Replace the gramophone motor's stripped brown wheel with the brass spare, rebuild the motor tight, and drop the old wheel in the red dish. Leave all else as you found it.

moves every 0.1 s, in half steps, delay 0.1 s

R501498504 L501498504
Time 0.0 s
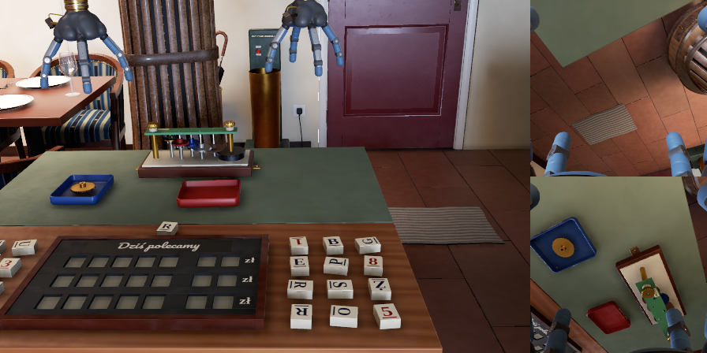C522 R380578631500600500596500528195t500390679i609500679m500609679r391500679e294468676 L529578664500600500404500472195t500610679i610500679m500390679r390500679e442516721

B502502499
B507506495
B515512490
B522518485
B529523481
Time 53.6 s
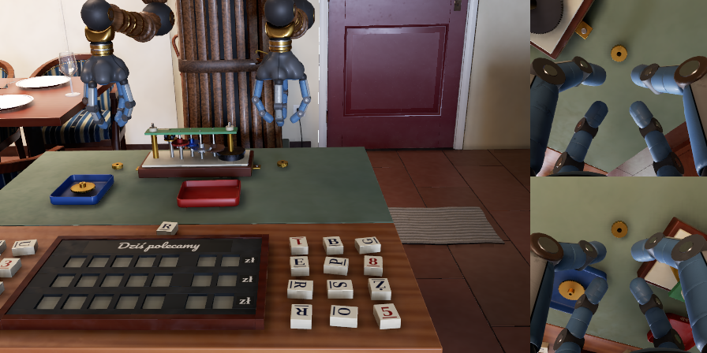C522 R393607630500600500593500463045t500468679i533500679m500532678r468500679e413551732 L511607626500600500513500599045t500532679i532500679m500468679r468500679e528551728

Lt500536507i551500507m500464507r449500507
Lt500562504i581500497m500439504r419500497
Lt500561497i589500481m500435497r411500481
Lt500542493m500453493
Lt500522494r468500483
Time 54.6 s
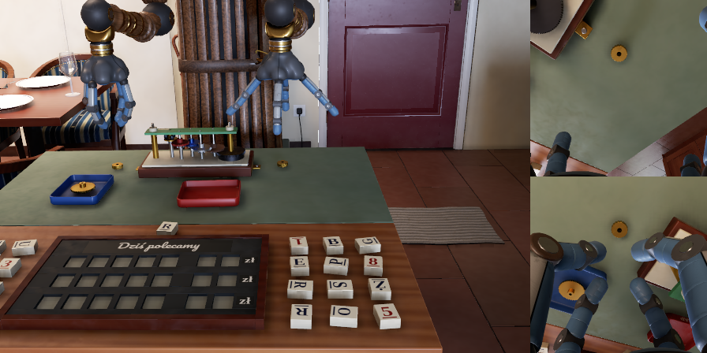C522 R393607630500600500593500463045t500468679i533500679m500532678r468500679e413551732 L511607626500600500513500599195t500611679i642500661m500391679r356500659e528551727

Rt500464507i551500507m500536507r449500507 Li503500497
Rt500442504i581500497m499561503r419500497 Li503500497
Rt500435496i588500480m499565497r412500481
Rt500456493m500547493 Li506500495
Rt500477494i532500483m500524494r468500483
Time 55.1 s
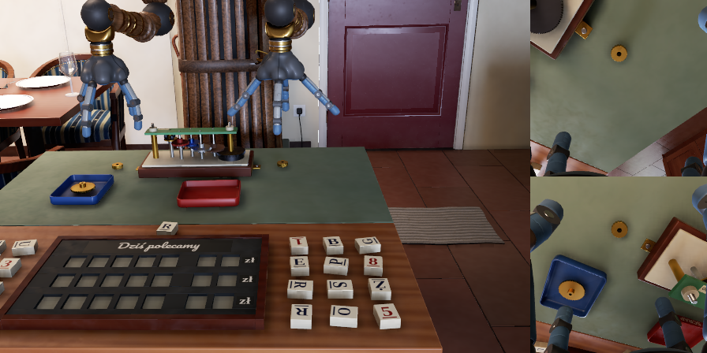C522 R393607630500600500593500463172t500403683i618500676m500595683r382500676e413551732 L511607626500600500513500599195t500610679i639500663m500391679r354500657e528551727

Ri516500489r484500489
Ri511500492r488500490
Ri509500493
Rt500508500m500498500 Lt500497500m500502500
R504498501t500514500m500492500 L492496501500508500500t500491500m500508500
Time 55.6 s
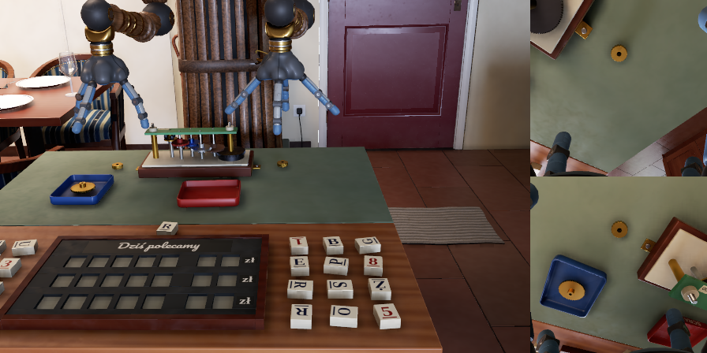C522 R393607630500600500593500463195t500390679i645500658m500609679r358500661e413551732 L511607626500600500513500599195t500610679i646500658m500391679r354500657e528551727

R509496501m500489500 L482494502500516500500t500488500m500512500
R511494501t500509500m500489500 L475494502500520500500t500489500m500511500
R513494500t500505500m500490500 L475492502500522500500t500492500m500511500
R517494501t500505500m500489500 L475492502500522500500t500494500m500511500
R519492500t500505500m500489500 L475492502500520500500t500495500m500511500
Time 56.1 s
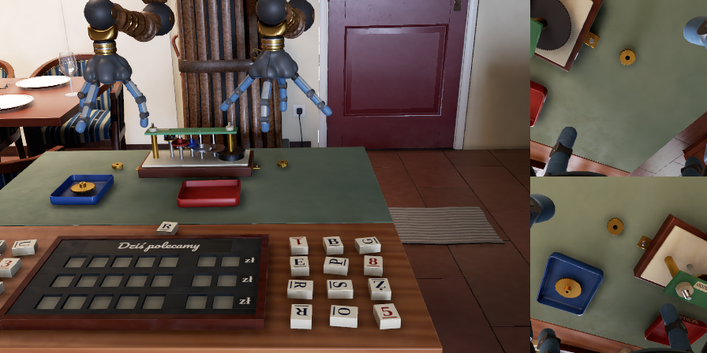C522 R395606630499600500593500463168t500406679i646500657m500594679r359500662e413551732 L505605626500600500529500596169t500595679i646500658m500406679r354500657e528551726

R521492500t500506500m500489500 L475494502500520500500t500494500m500511500
R525492500t500507500m500489500 L475494502500522500500t500493500m500511500
R527492500t500507500m500489500 L475494502501522502500t500492500m500511500
R527492500t500507500m500489500 L475492502501520502500t500492500m500511500
R525492500t500507500m500489500 L478494503500520500500t500492500m500511500
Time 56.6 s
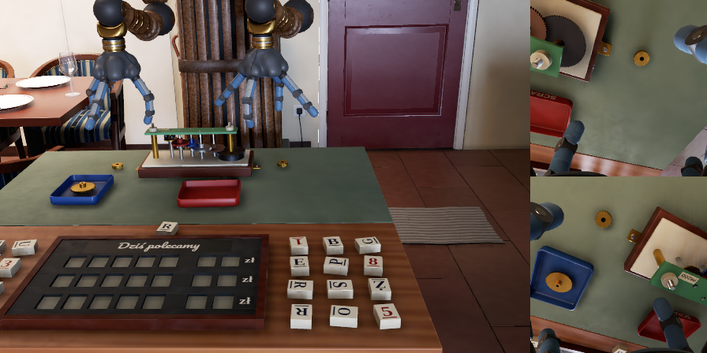C522 R402604629499600500593501463142t500416679i646500657m500578679r359500662e413551732 L498604626500600501548500588142t500585679i646500658m500423679r354500657e527551724

R525492500t500508500m500489500 L478494503500520500500t500492500m500511500
R527492500t500508500m500488500 L475494502500522500500t500492500m500512500
R529492499t500508500m500488500 L473494502500522500500t500492500m500512500
R529494499t500508500m500488500 L473496502500520500500t500492500m500512500
R527496500t500511500m500487500 L475496502498520501500t500489500m500513500
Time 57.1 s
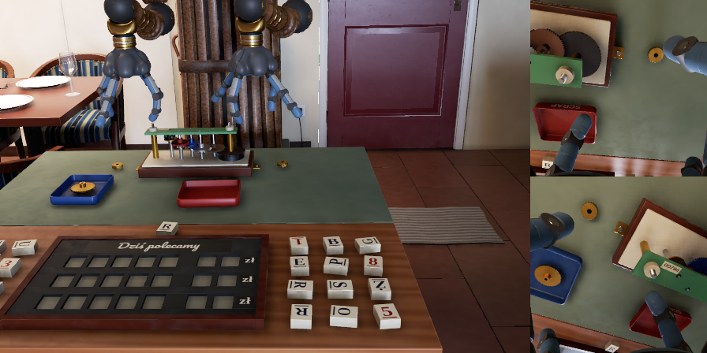C522 R409602629499600500593501463114t500428679i646500657m500561679r359500662e413551732 L491603626500600501565499576113t500572679i646500658m500440679r354500657e526551722

R525496500t500512500m500487500 L477496501498522501500t500488500m500513500
R523496501t500512500m500487495 L475496502500522500500t500488500m500513495
R521498500t500512500m500487490 L475496502500520500500t500488500m500513489
R521500500t500513500m500489488 L475498502501520502500t500487500m500511487
R521502500t500513497m500488488 L475500502501522502500t500487497m500512488
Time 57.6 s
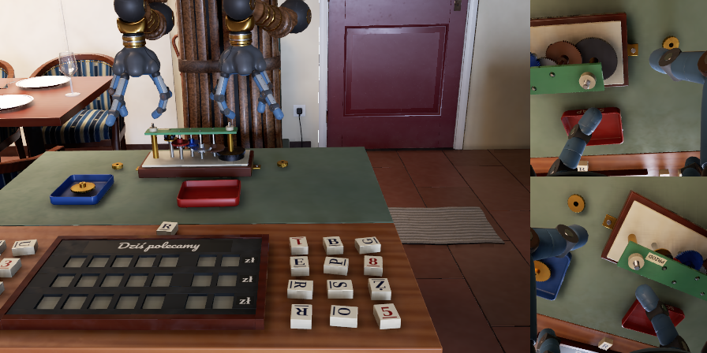C522 R415602628499600500593501463076t500446679i646500657m500541673r359500662e413551731 L485602626500600500579499562075t500555679i646500658m500460672r354500657e524551720

R519504500t500513491m500489492 L475500502500522500500t500487491m500511493
R517506501t500512488m500490496 L475502502500520500500t500488488m500509497
R517506501t500512487m500497499 L475504502500520500500t500488487m500503499
R515510501t500512492m500497500 L478508503500520500500t500488492m500503500
R511514501 L480512504498522501500
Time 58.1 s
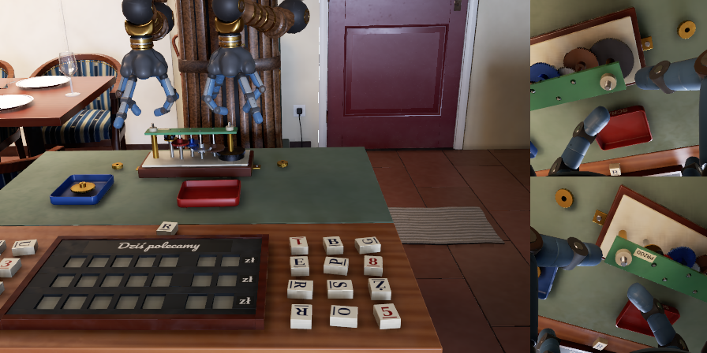C522 R420604628499600500593501462043t500466665i646500657m500528663r359500662e413551730 L478603626501600501589499545042t500534666i646500658m500472663r354500657e523550718

R507514502t500506499e508500498 L486516502498522501500t500494499
R505514503t500495503i499500501m500495497r495500496 L492520502500520500500t500505502i499500500m500505497r501500501
R503520501t500493502i500501500m500499500r495500495 L496526501t500507501i500500499m500500499r501500500
R503528501t500498499 L498528501t500502499i501500499
R501528502t500506497m500501500 L501528502t500495497m500500501
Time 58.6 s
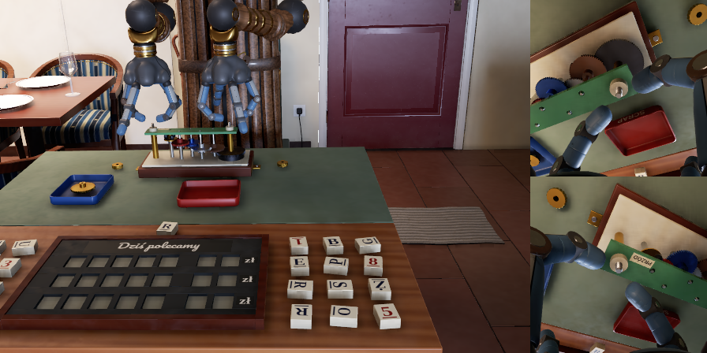C522 R422609628499600500593501463038t500467665i646500658m500525662r358500661e415551731 L475609626501600501595499530038t500533665i645500658m500475662r356500659e522550717

R499522504t500507498m500501500r497500497 L501522502t500490496i497500503m500506497r499500499
R501512502i500499500r497500497 L501512504t500497500i499500501m500500501r495500495
R501502502r497500497 Lt500499500i499500501m500502499r495500495
R501498502r494500495 Lt500501502i502500499m500496502r495500496
hold
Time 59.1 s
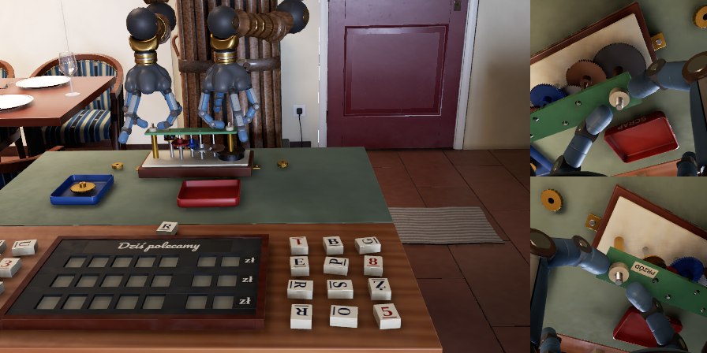C522 R421613628500600500593500463032t500474663i646500658m500526662r361500664e415551732 L475613626501600501595499531030t500527662i645500658m500477662r360500662e522550718

L503500501
R501502502 L502504499r496500496
R501508502 L501508497
R501508502 L502508499r497500497
R500504500 L501504502r495500496
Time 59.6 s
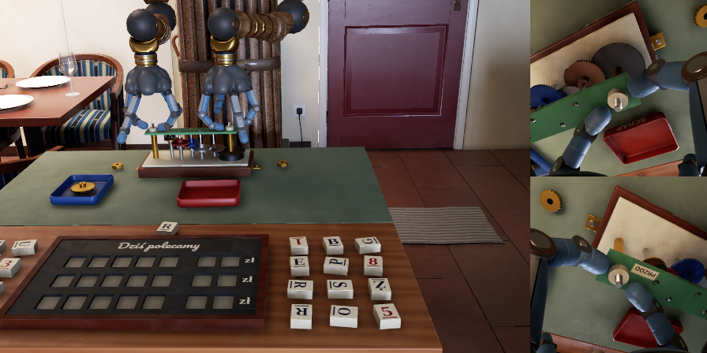C522 R421614628500600500593500463033t500474663i646500658m500526662r354500658e415551732 L475615625501600501595499531033t500526663i645500659m500474663r358500661e522550717

L501502502r497500497
R501500502 Lr497500497
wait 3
Lt500500499
R501502502
hold
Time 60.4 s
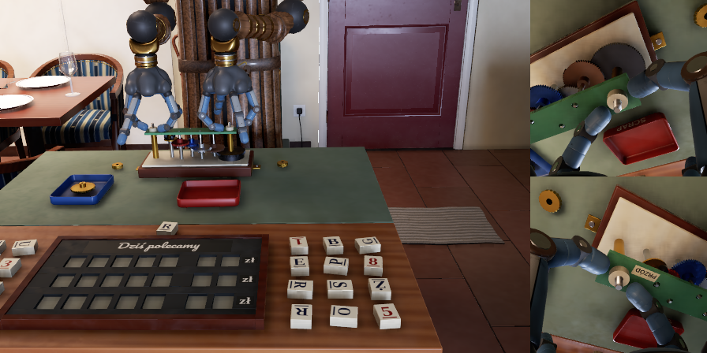C522 R421615628500600500593500463032t500474663i646500658m500526662r354500658e415551732 L475615625501600500595499531032t500526663i645500659m500474662r354500657e522550717

Lt500500501
Lt500500501
Rt500499500m500501501
Lm499499501
hold
Lm499498502
R501500502
Rt500500501
Lm500499502
Rt500504501m500496501 Lt500495500m500504501
Rt500505500
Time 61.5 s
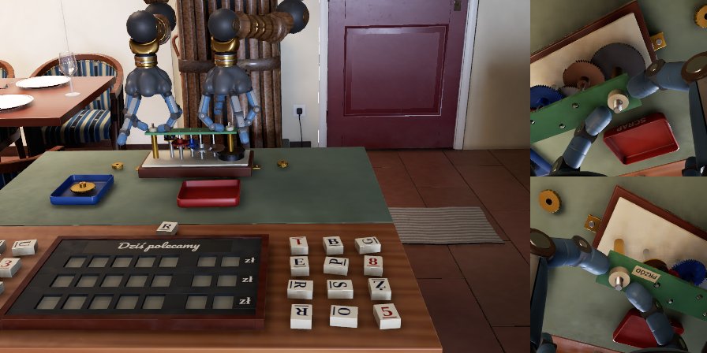C522 R421615628500600500593500463032t500474663i646500658m500526662r354500658e415551732 L475615625500600500595499531032t500526663i645500659m500474663r354500657e522550718

Rt500505500m500495500 Lt500495500m500505500
Rt500505500m500495500 Lt500495500m500505500
Rt500505500m500495500 Lt500495500m500505500
Rt500504500 Lt500495500m500504500
Rt500499500m500499500 Lt500500499m500501499
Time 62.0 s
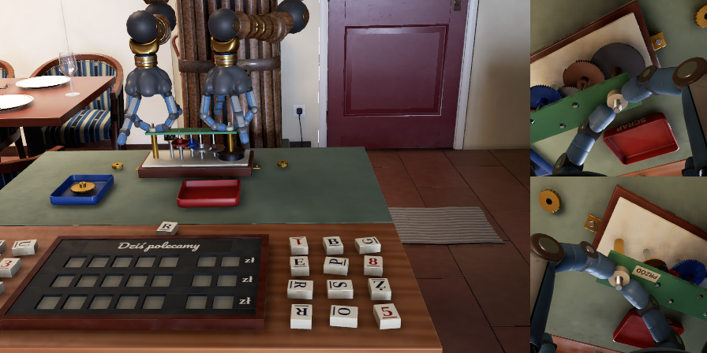C522 R421615628500600500593500463018t500482663i646500658m500519663r354500658e415551732 L475615625500600500595499531017t500518663i645500659m500481663r354500657e522550717

Rt500501498i499500501m500497497r501500501 Lt500498498i499500501m500504497r504500503
Rt500504497i495500505m500493495r505500504 Lt500496496i495500505m500508494r507500506
Rt500506497i490500508m500492495r509500508 Li491500508r508500506
R501492502t500505497m500493496 L501492502t500495497i491500507r508500506
R501480502i492500506r508500506 L501482502i492500506r508500506
R501474502t500505497i492500506m500493496r508500506 L501474502i492500506r508500505
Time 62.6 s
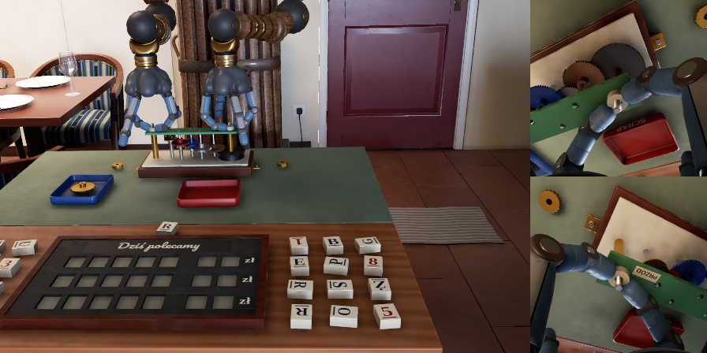C522 R421615628500600500593500463016t500483662i638500664m500518662r361500664e415551732 L475615625501600500595499531015t500517662i637500665m500482661r362500664e522550717

R501472502i492500505r508500506 L501472502i492500505r508500505
R501472502i492500505r508500505 L501472502i493500505r508500505
R501472502i492500505r504500503 L501472502i497500502r508500505
R494474506500502500500i492500505 L509474495i496500502r508500504
R481474512500504500500i493500504r502500501 L524476488500502500500i501500499r508500504
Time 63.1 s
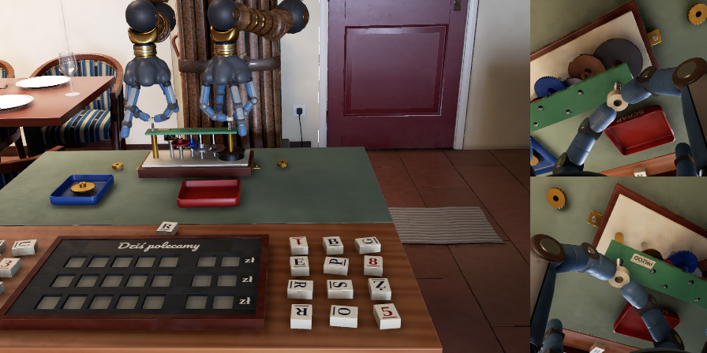C522 R421608628500600500593500463015t500483662i627500672m500518662r372500672e414551731 L475607625500600500595499531015t500517662i628500672m500482661r374500671e522550717

R466486524502506499500i496500502r500500499 L538488481m500507496r507500504
R453504530500506500500 L549508476
R444526535500506500500i499500500 L560528470r504500502
R439540539500508500500i498500501 L567542466
R437552539501510502500 L571552465
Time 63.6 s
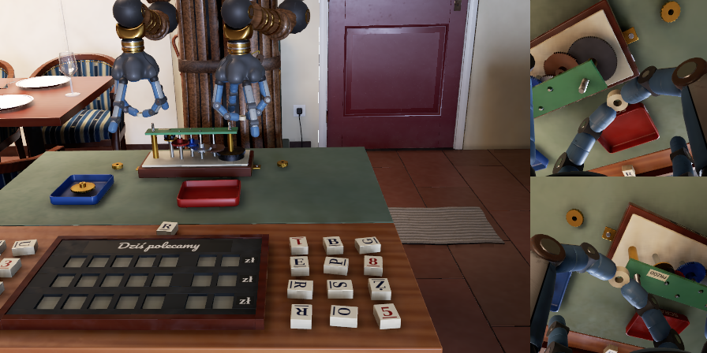C522 R411607634500600500591500458015t500483662i620500675m500518662r377500675e416551737 L486608619500600500596500530015t500517662i624500674m500482662r383500676e523550715

R438560537501510502500i497500501 L567558466
R444566535501510502500 L563562467
R447570532499510503500 L560566470
R457572529498508501500e513496508 L551570475
R467572523500508500500 L540572481e494496481
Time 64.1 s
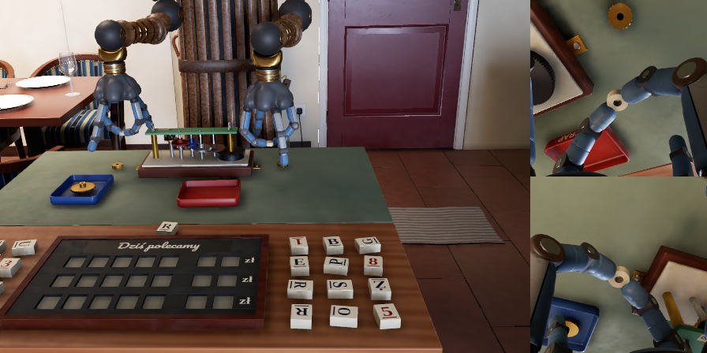C522 R395624643500600500586500450015t500483662i616500677m500518662r377500675e419550744 L504624610500600501595499530015t500517662i624500674m500482662r385500677e525550711

R480558515 L524558490
R492536507499502503500 L508538498
R499516503 L503518501
hold
hold
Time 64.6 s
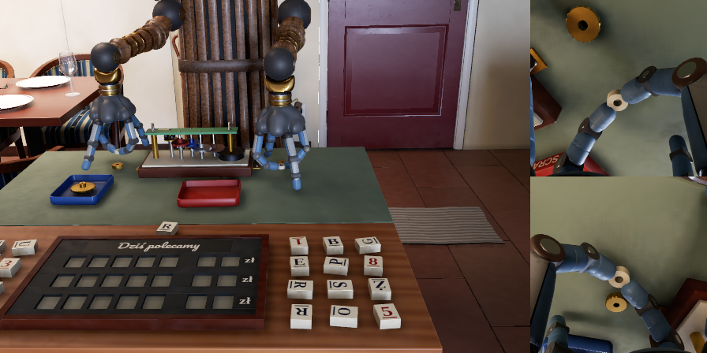C522 R390637646500600500585500447015t500483662i616500677m500518662r377500675e421549744 L509638607500600501595499530015t500517662i624500674m500482662r385500677e524549708

hold
R500500500
R500506500t500504497i499500500m500495497 L500504500t500496498m500505498
R501510502t500502498m500496498 L500510500t500497498m500504498
R501512502t500502499i503500499m500497499r492500495 L501512502t500498499i507500496m500503499r496500499
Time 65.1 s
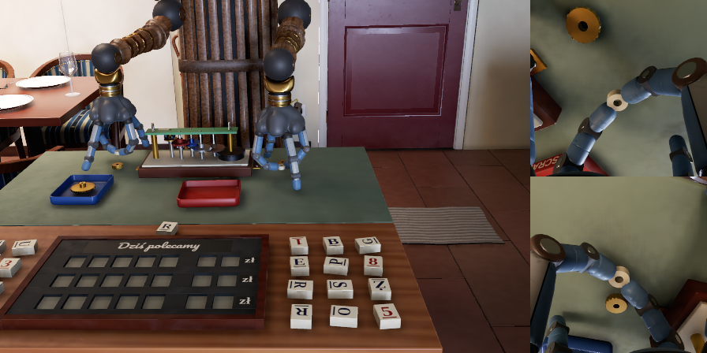C522 R390638646499600500585501447016t500483662i616500677m500518662r377500675e420549744 L509638607501600500595499530015t500517662i624500674m500482662r385500677e524549708

R501512502t500501499i508500497m500498499r490500493 L501512502t500499499i509500494m500502499r492500497
R501512502i511500495r488500492 L501512502i510500493r490500495
R500512500t500501499i511500494m500499499r489500492 L499512503t500499499i508500494m500502499r490500494
R500512500i510500494r489500492 L499512504m500501499r490500494
R501512502i509500494r491500493 L501512502r492500495
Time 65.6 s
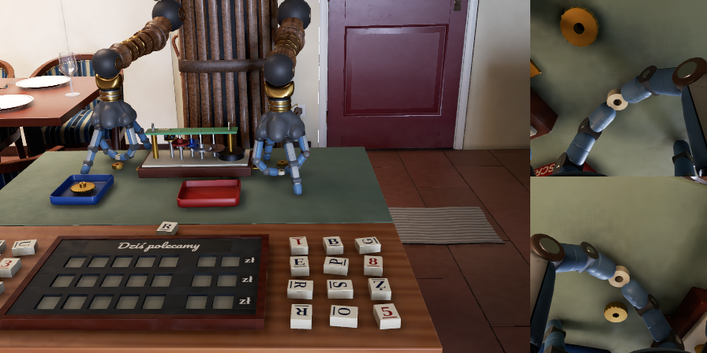C522 R390642646499600500585501447017t500482662i626500672m500519663r369500670e420550744 L509642607501600500595499530017t500518662i634500668m500481663r374500672e524549708

Rt500501500i507500495 L501508502r494500496
Ri506500496r494500495 L501504502i501500499r496500497
Ri504500497 Lt500499500i501500499r496500497
Ri503500497 Li501500499
Rt500501499i501500499m500499499r498500498 Lt500499500
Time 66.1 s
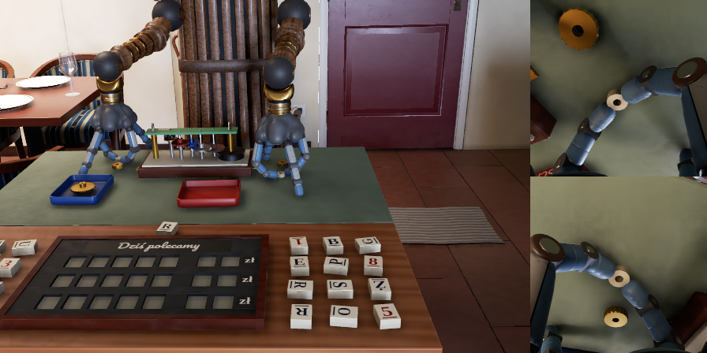C522 R390643646499600500585501447018t500482663i637500665m500519663r363500665e420550744 L509643607501600500595499530017t500518662i638500664m500481663r363500665e524549707

Rt500500499i501500500m500499500r499500499 Lt500500499m500501500r501500501
Rt500499500i499500501m500501500r501500500 Li499500501m500499500
Rt500498500 Lt500501499m500498500
R501500502502502499500t500498500m500502500r499500499 L501500502500502500500t500502500m500497500r502500501
Rt500497500m500503500 Lt500503500m500497500r501500501
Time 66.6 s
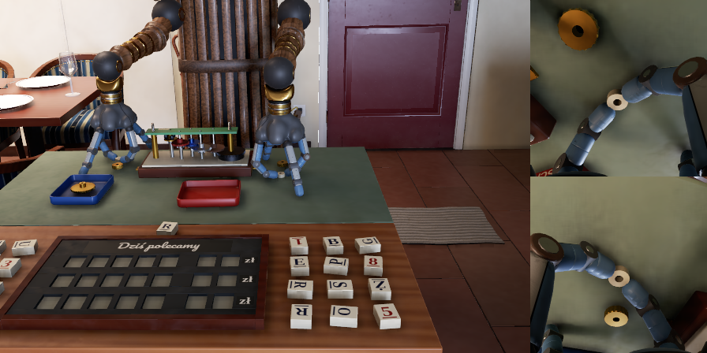C522 R390643646499600499585500447019t500481663i637500665m500520663r365500667e420550744 L509643607501600500595499530019t500518662i638500664m500480663r362500664e524549707

R501498502t500494500i502500499m500506500 L501498502t500507500i501500499m500494500r500499500
R501488502t500489500i506500496m500511500r492500494 L501486502t500511500i504500497m500490500r496500497
R501476502501502497500t500489500i507500495m500511500 L499472503501496502500t500512501i505500496m500489501r495500496
R499468503499518498500t500492500i505500495r493500495 L487452504500484500500i506500495r493500494
R497464503500536500500i504500496r495500495 L472438511500472500500
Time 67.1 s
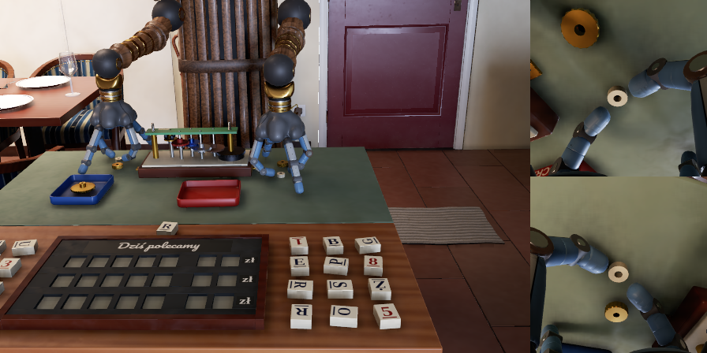C522 R390641646500600500584500446040t500470663i641500662m500529663r362500665e420550744 L509640607500600500595500530039t500530663i642500661m500470663r359500662e524549708

R494464502500546500500m500502500r495500495 L458432513500466500500i503500497
R492464501500548500500i503500498r495500495 L451436518502464499500
R489464499500548500500 L445440520502464499500
R490466501502548499500 L443442518500466500500i504500497
R490466501502546499500 L441444519501466502500
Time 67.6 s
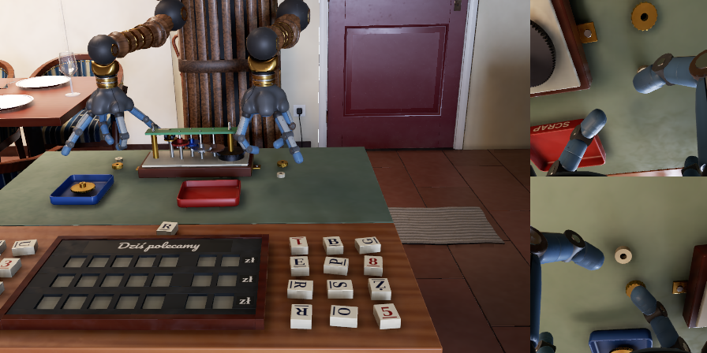C522 R388631646499600500555500417048t500466663i646500657m500534663r355500658e422549744 L498624611501600500582499558048t500534663i643500660m500466664r355500658e523550712

R487464500500546500500r499500500 L442446521501464502500i503500497
R485464500500548500500 L440448521500464500500
R488466502500548500500e508500487 L434454523502464499500
R487466500500548500500e508500487 L430462523503464501500
R485466500500548500500 L428470523501466502500
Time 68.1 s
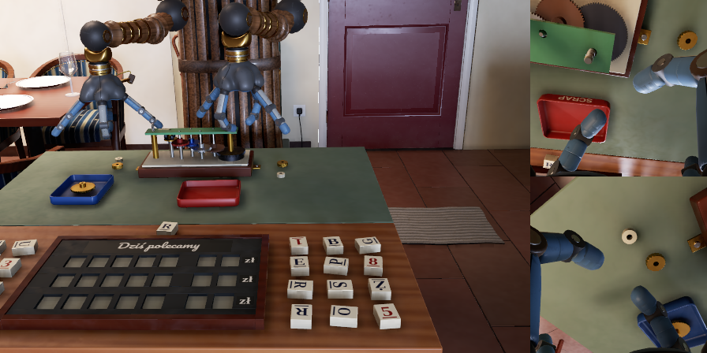C522 R385622646500600500512500401048t500466663i646500657m500534663r353500657e424549742 L481609616501600500557500582048t500534663i646500657m500466664r355500658e520549712

R485466500500546500500 L426480526501466502500
R484466501500546500500 L424486526500464500500
R483468499500548500500 L423494527500464500500
R481470500500548500500 L423502527501466502500
R475476500500546500500 L433518526501466502500
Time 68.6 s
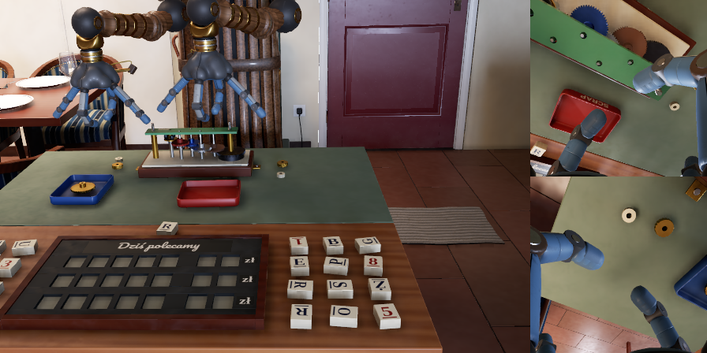C522 R380613645500600500467500406048t500466663i646500657m500534663r354500657e425549739 L460605622501600500526500596048t500534663i646500657m500466664r355500658e515548709

R471484501500546500500 L443532520501468502500
R469490502500546500500 L468542512501480502500
R471490501500544500500 L492546507
R477490499500534500500 L503540503
R484490501500524500500 L504532501
